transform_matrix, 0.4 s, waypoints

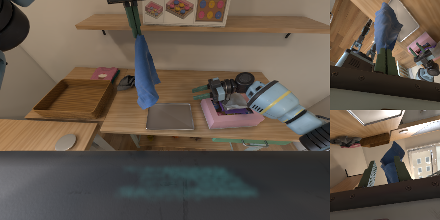R 489 -150 190, 2 94 -33, -100 1 -1, 40. L 498 89 446, -17 -11 -98, 47 -88 1, 2. Base. Head 0 52. Camera 91 0 572, 62 0 -79, 0 -100 0
right matrix: 0.001 -1.000 0.015 0.489 -0.335 0.014 0.942 -0.150 -0.942 -0.006 -0.335 0.190; gripper: 0.040
left matrix: 0.866 0.471 -0.171 0.498 0.459 -0.882 -0.106 0.089 -0.200 0.013 -0.980 0.446; gripper: 0.002
base: 0.000 0.000 0.000
head: 0.000 0.908

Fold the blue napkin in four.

right matrix: 0.002 -1.000 0.016 0.489 -0.335 0.014 0.942 -0.150 -0.942 -0.007 -0.335 0.190
left matrix: 0.892 0.420 -0.167 0.498 0.412 -0.907 -0.085 0.087 -0.187 0.007 -0.982 0.446; gripper: 0.000
head: -0.001 0.908
